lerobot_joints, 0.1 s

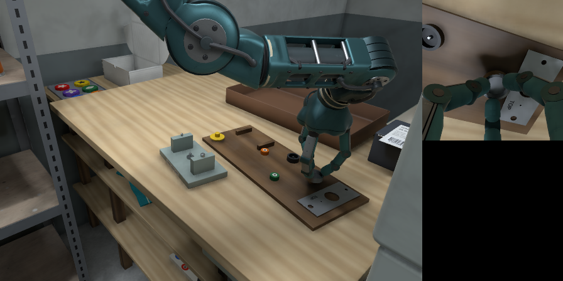R joints 32 37 50 39 -94 81, 527 -195 49, 0 0 -100, -38 -93 0, 20, tips 0 -12 152, 19 11 153, -18 10 152. Torso joints 826. Base. Camera -3 -459 407, 59 65 -48, 75 -67 2
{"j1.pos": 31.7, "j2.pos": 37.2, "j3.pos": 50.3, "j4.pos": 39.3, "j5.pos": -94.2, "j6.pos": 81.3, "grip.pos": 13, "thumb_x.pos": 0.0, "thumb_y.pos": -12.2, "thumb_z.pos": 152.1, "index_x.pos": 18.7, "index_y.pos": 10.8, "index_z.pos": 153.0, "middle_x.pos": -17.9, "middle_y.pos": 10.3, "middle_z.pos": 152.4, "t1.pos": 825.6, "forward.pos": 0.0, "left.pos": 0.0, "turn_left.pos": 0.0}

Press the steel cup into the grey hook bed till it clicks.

{"j1.pos": 31.0, "j2.pos": 33.6, "j3.pos": 59.9, "j4.pos": 39.9, "j5.pos": -97.1, "j6.pos": 87.0, "grip.pos": 3, "thumb_x.pos": 0.0, "thumb_y.pos": -7.7, "thumb_z.pos": 150.1, "index_x.pos": 10.3, "index_y.pos": 5.8, "index_z.pos": 149.3, "middle_x.pos": -11.9, "middle_y.pos": 6.3, "middle_z.pos": 149.3, "t1.pos": 825.6, "forward.pos": 0.0, "left.pos": 0.0, "turn_left.pos": 0.0}
